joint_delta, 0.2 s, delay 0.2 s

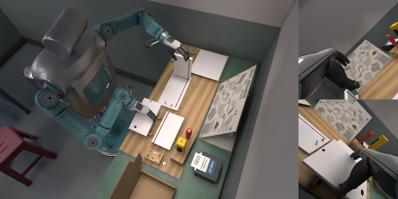R joints 46 12 -62 118 8 -107 66, 431 -12 106, 0 3 -100, 100 -1 0, 96, tips 16 -13 122, 22 112 120, 4 112 123. L joints 35 72 -16 131 44 -57 43, 519 305 305, 49 -9 -87, -85 15 -50, 66, tips 15 -6 125, 21 -87 125, 4 -87 125. Torso joints 306. Base. Camera 800 -429 1172, -32 42 -85, 89 45 -11

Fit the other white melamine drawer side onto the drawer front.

R453507600504565663537499t499543500i500472506m500473502 L502500500500501499500501t500500499i500500500m500500499 B500500500
